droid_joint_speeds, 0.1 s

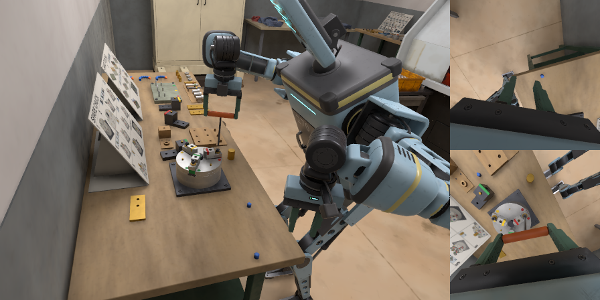R joints 130 17 -75 98 103 -107 -165, 446 -31 249, 1 0 -100, -94 35 -1, 89. L joints 133 85 -87 120 -80 104 -83, 383 428 182, 0 0 -100, 87 -49 0, 36. Torso joints 382. Base. Camera 714 813 661, -28 -80 -53, -96 28 8

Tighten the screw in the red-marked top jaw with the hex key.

[-0.07, 0.03, -0.06, 0.06, -0.09, 0.08, -0.06, 0.28, 0.00, 0.00, 0.00, 0.00, 0.00, 0.00, 0.00, 0.67, -0.001, 0.000, 0.000, 0.00]
